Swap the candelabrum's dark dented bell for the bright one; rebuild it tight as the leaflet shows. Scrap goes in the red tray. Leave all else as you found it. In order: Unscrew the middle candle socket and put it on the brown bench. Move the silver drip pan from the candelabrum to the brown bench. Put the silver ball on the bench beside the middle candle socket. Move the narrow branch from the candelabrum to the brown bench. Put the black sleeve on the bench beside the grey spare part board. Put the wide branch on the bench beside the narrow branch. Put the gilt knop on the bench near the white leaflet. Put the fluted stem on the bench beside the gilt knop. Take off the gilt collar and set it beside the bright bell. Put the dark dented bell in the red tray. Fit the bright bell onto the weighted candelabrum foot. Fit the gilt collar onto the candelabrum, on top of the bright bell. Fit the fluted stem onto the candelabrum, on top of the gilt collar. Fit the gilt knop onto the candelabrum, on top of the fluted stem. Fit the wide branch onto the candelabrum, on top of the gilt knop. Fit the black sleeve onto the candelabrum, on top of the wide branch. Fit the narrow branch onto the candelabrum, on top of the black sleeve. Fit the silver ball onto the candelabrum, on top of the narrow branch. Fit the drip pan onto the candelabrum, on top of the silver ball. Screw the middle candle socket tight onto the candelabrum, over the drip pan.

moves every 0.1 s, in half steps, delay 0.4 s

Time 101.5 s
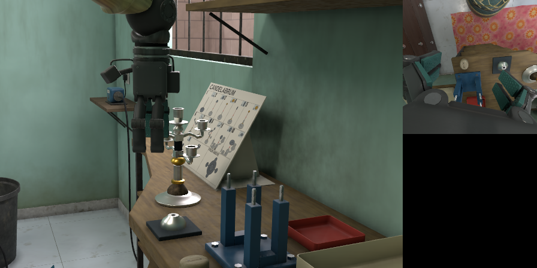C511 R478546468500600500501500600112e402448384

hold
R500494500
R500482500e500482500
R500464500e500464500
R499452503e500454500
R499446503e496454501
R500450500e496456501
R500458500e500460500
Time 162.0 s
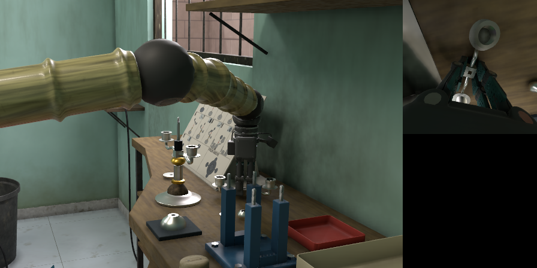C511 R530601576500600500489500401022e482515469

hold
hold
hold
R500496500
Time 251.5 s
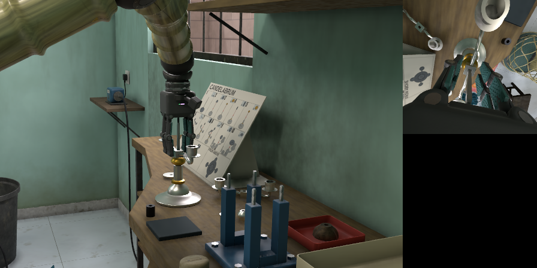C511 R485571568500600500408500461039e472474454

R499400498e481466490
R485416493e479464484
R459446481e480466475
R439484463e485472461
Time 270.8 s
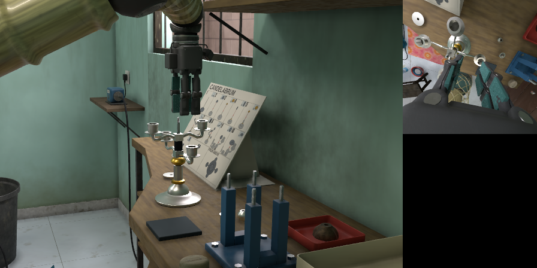C511 R492542552500600500543500410042e476478432

R559576463500490500503e514544480
R561582481500490500500e516546498
R559584497499490498500e519546516
R557588509499490498500e521550526
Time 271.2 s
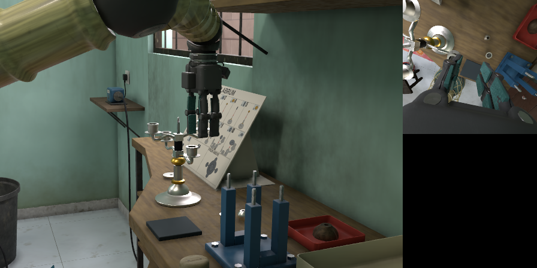C511 R503553535500600500550500414042e478486417

R551590517499492498500e519550533
R545592522499492498500e519552538
R530580518
R515560511502496499500
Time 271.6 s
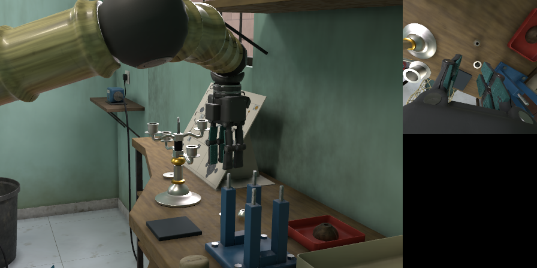C511 R517573530500600500557500418045e483498417

R505534507
R501512502
R501500502499500498500
hold
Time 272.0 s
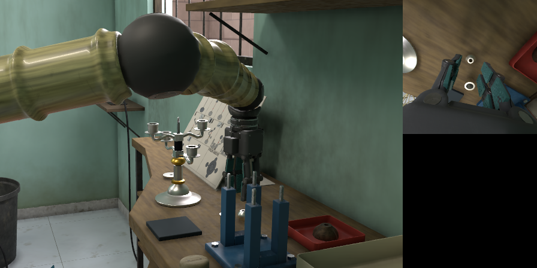C511 R525589533499600499561500421045e485506423

hold
R498514501
R498528501
R498536501
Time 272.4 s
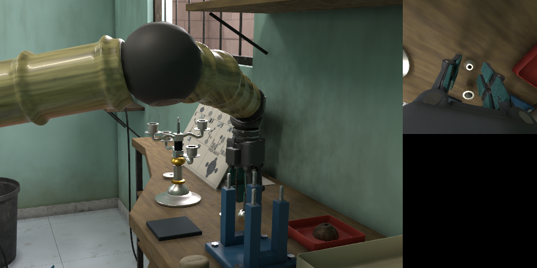C511 R526594534500600500562500422045e486508424

R500534500e504522500
R500520500
hold
R498498501
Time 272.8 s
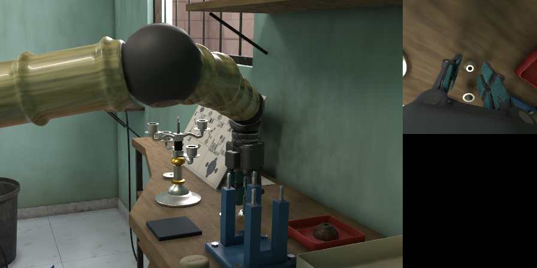C511 R526598534500600500562500422045e486510425

R498500501500500500478
hold
R500500500
hold
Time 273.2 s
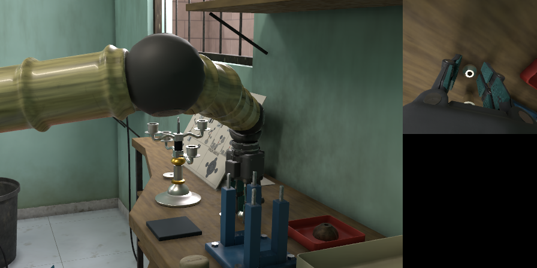C511 R526602534500600500562500422045e487512425

R498496501
R498484501500500500494
R497468499
R490440495500502500500
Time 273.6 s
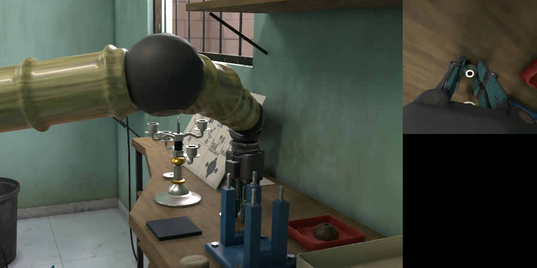C511 R526602534500600500562500422027e487512425

R479416491500504500500e488460475
R464406484500506500500e485456465
R454410481500508500500e483452466
R448410486498510501500e482452468
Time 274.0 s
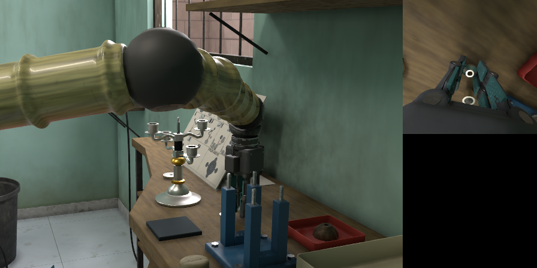C511 R525595534500600500561500421026e486508424

R443412496499510503500
R441414507499510503500
R441416520498510501500e484454504
R441422537498510501500
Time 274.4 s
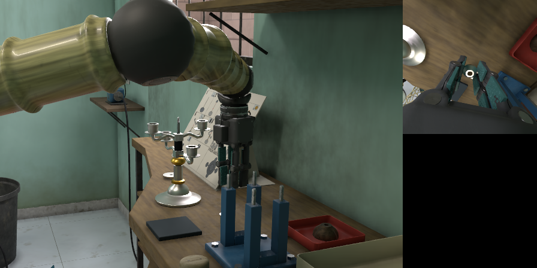C511 R516575530501600500557500418026e482498416

R444428551501510502500
R446434567501510502500
R451442574500510500500e492464565
R456448583500510500500e493470573
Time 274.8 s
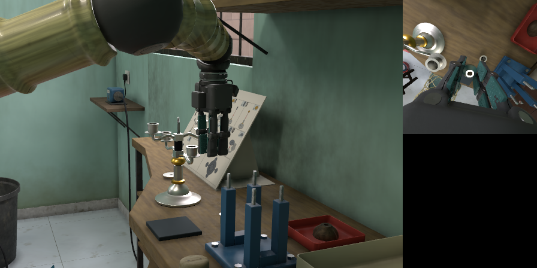C511 R505559532501600500552500414026e480490415

R460456586500510500500e491474578
R465464588500508500500e491478583
R468474585500506500500e490484581
R476488567e492490563
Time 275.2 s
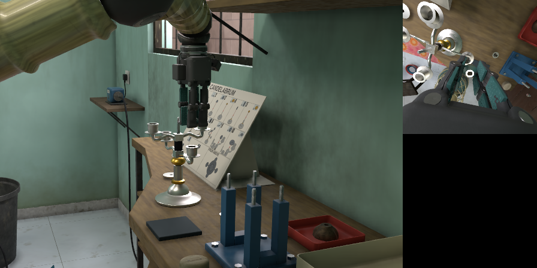C511 R493545549500600500544500410026e476479429

R484504542502502499500e497500537
R494506517
hold
R500500500
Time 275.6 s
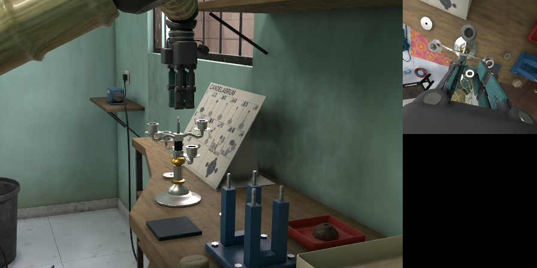C511 R486539566500600499540499408026e474476446

hold
R500502500
R500518500
R500532500
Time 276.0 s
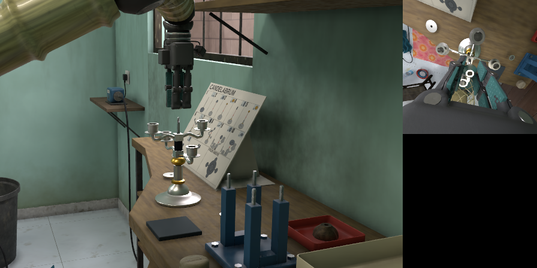C511 R485540568500600500540500408026e474476448

R499536503
R499530503
R498528501
R499530498e508516499
R501538497e511522500
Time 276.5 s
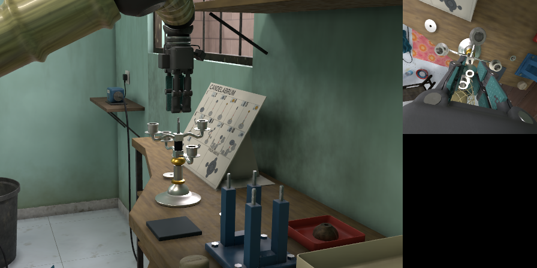C511 R485545568500600500540500408026e475478448

R500544500e510522503
R499532503
hold
hold
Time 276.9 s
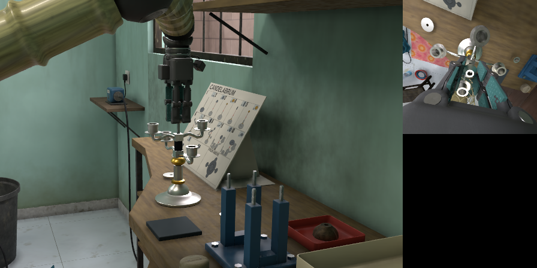C511 R485551568500600500540500408026e476481449

R500500500
R500500500500500500518
hold
hold
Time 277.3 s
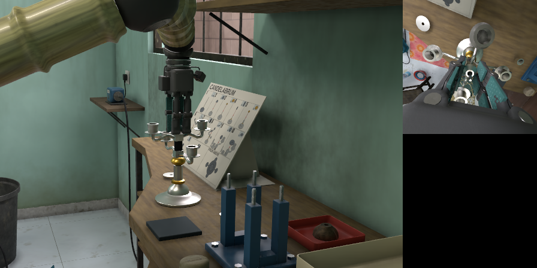C511 R485556568500600500540500408026e477483449

hold
R500498500
R500486500
R500470500
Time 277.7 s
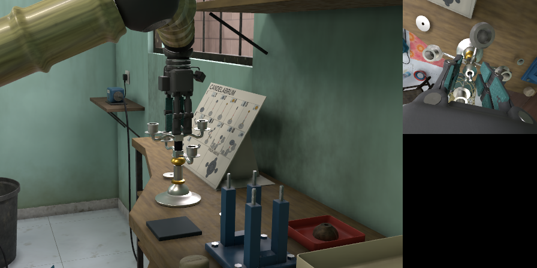C511 R485556568500600500540500408045e477483449

R498448501
R498436505e488476502
R488446526e490484523
R479464551500498500500e488488547
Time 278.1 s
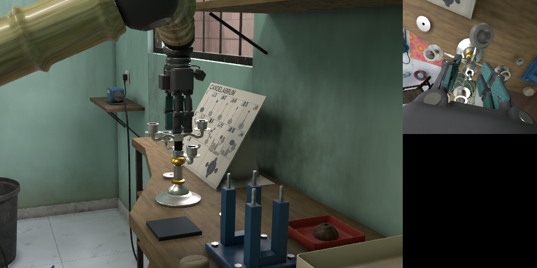C511 R485555568500600500540500408045e477482449

R469484578498496501500e485494574
R462500593498494501508e483504592
R462514602500494500500e482512599
R468524602502494499514e480518600
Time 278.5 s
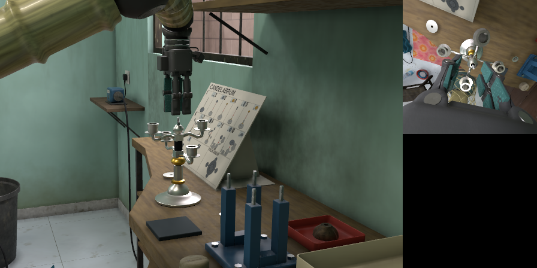C511 R483542573500600501540501408045e474477453

R473536600502492499500e481528597
R483548596502492499507e482540594
R494564586501492497500e485548585
R504578573501492497500
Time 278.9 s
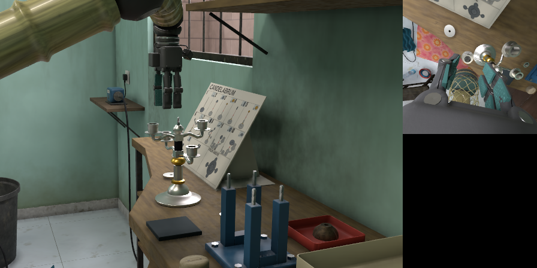C511 R476543591499600500543500410056e471478469

R513590557502492499500
R518598542502492499500e500564545
R519606529502492499500e506568532
R518608519502492499500e507564525
